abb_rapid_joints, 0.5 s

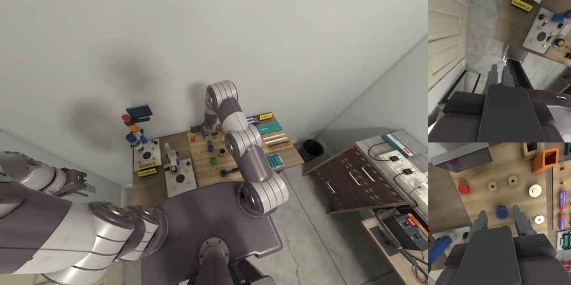R joints -9 67 -9 105 -41 5 54, 521 -131 140, 23 -2 -97, -7 -100 0, 58. L joints 47 -7 12 129 0 46 -40, 231 372 416, 1 0 -100, 14 -99 0, 13. Torso joints 918. Base. Camera 7 -17 928, 50 -14 -86, -27 -96 0
T_ROB_R: MoveAbsJ [-8.6,67.2,-8.7,104.6,-41.4,4.8,53.6], vmax, fine, tool0;
T_ROB_R: g_MoveTo 58.5;
T_ROB_L: MoveAbsJ [47.4,-6.8,11.9,129.0,0.5,45.7,-39.6], vmax, fine, tool0;
T_ROB_L: g_MoveTo 12.7;
Set_torso [917.8];
Set_base [0.0,0.0,0.0];

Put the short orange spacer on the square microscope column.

T_ROB_R: MoveAbsJ [5.5,76.2,-13.0,90.2,0.6,13.1,-2.2], vmax, fine, tool0;
T_ROB_L: MoveAbsJ [47.3,-6.8,11.9,129.0,0.4,45.7,-39.5], vmax, fine, tool0;
